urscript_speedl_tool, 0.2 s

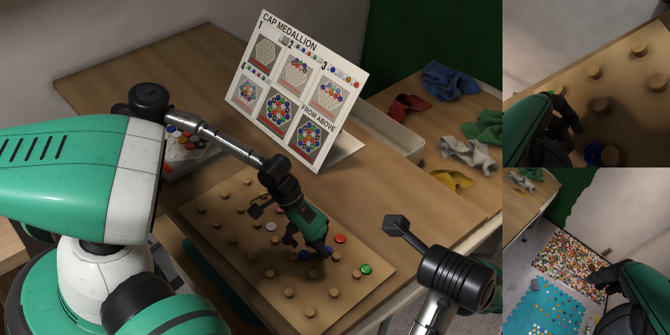R 297 689 410, 0 100 0, 82 0 57, 96, tips 15 -12 123, 21 106 124, 4 106 125, -13 107 122, -28 104 102. L 126 1030 770, -2 100 1, -82 -2 57, 23, tips 17 -21 107, 16 -74 108, 6 -43 74, -10 -40 66, -21 -39 59. Base. Camera 1914, 0 70 71, 100 0 0

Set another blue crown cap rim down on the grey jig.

speedl(in_tool([0.000, 0.000, 0.000, 0.00, 0.00, 0.00]), a=5) # right
rq_move(0) # right
set_thumb([0.000, 0.000, 0.000]) # right
set_index([0.000, 0.000, 0.000]) # right
set_middle([0.000, 0.000, 0.000]) # right
set_ring([0.000, 0.000, 0.000]) # right
set_little([0.000, 0.000, 0.000]) # right
speedl(in_tool([0.001, -0.002, 0.047, 0.00, 0.00, 0.00]), a=5) # left
rq_move(193) # left
set_thumb([0.000, 0.000, 0.000]) # left
set_index([0.000, 0.000, 0.000]) # left
set_middle([0.000, 0.000, 0.000]) # left
set_ring([0.000, 0.000, 0.000]) # left
set_little([0.000, 0.000, 0.000]) # left
set_base([0.000, 0.000, 0.00])
